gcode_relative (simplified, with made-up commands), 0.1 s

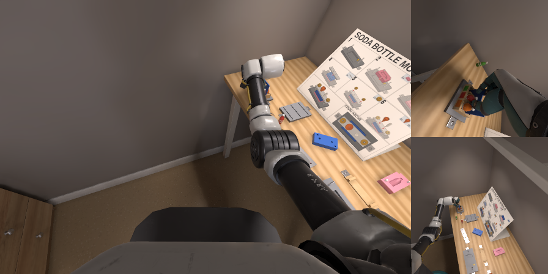R 716 -250 66, 16 -41 -90, 94 34 1, 10, tips 15 28 125, 15 62 126, 7 44 72, -10 40 65, -22 39 58. Base. Camera 66 -2 615, 55 1 -84, 1 -100 0

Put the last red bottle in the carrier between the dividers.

G91 G1 X0.4 Y0.0 Z0.2 A0.0 B0.0 C0.0 S6.0
M100 (thumb) 0.0 1.3 -0.5
M100 (ring) 0.0 0.0 1.0
